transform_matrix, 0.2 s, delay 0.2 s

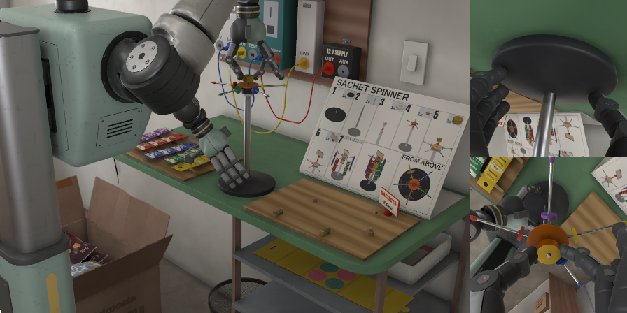R 547 -4 318, 1 -2 -100, 70 -72 2, 22, tips 0 -21 144, 23 78 145, 0 19 146, -23 84 143. L 528 11 37, 37 -49 -79, 71 70 -10, 95, tips 0 57 145, 23 -55 147, 0 -55 147, -23 -55 147. Base. Camera -553 -1020 682, 67 65 -37, 70 -72 0
right matrix: 0.719 0.695 0.006 0.547 0.695 -0.718 -0.024 -0.004 -0.012 0.021 -1.000 0.318; gripper: 0.022; thumb: 0.000 -0.021 0.144; index: 0.023 0.078 0.145; middle: 0.000 0.019 0.146; ring: -0.023 0.084 0.143
left matrix: -0.601 0.708 0.371 0.528 0.518 0.699 -0.493 0.011 -0.609 -0.104 -0.786 0.037; gripper: 0.095; thumb: 0.000 0.057 0.145; index: 0.023 -0.055 0.147; middle: 0.000 -0.055 0.147; ring: -0.023 -0.055 0.147
base: 0.000 0.000 0.000

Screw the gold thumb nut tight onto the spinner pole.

right matrix: 0.719 0.695 0.006 0.548 0.695 -0.719 -0.023 -0.003 -0.012 0.021 -1.000 0.314; gripper: 0.007; thumb: 0.000 -0.012 0.141; index: 0.023 0.079 0.144; middle: 0.000 0.005 0.141; ring: -0.023 0.089 0.140
left matrix: -0.619 0.704 0.348 0.526 0.511 0.698 -0.501 0.013 -0.596 -0.132 -0.792 0.029; gripper: 0.096; thumb: 0.000 0.058 0.145; middle: 0.000 -0.056 0.147; ring: -0.023 -0.056 0.147
